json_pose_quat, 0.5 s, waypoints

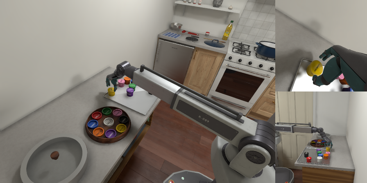R 754 -433 930, 0 0 -100, 76 -65 0, 61, tips 14 9 122, 23 86 123, 6 86 123, -8 31 76, -18 32 67. Camera 508 419 1565, 5 -80 -60, -99 -13 9
{"arm": {"position": [0.754, -0.433, 0.930], "rotation": [0.000, -0.907, -0.421, -0.001], "gripper": 0.061, "thumb": [0.014, 0.009, 0.122], "index": [0.023, 0.086, 0.123], "middle": [0.006, 0.086, 0.123], "ring": [-0.008, 0.031, 0.076], "little": [-0.018, 0.032, 0.067]}}

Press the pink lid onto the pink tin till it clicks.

{"arm": {"position": [0.754, -0.433, 0.932], "thumb": [0.015, 0.010, 0.122], "ring": [-0.008, 0.031, 0.077], "little": [-0.018, 0.032, 0.070]}}
